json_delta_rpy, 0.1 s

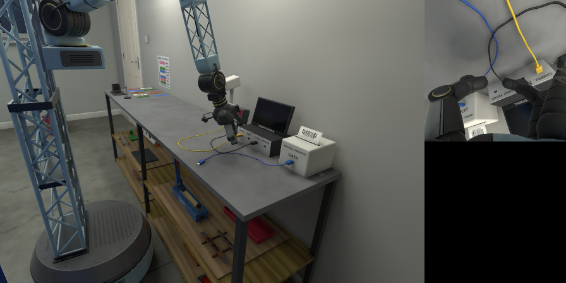R 651 -386 86, 43 -3 -90, 49 85 20, 28, tips 0 -27 158, 30 123 158, 0 24 160, -30 125 157. Camera 109 -1228 480, 42 82 -38, 90 -44 2

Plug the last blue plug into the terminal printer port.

{"arm": {"position": {"x": -3.8, "y": 0.5, "z": -0.1}, "rotation": {"roll": -0.1, "pitch": 0.3, "yaw": -3.6}, "index": {"index_x": 0.0, "index_y": 0.9, "index_z": -1.1}}}
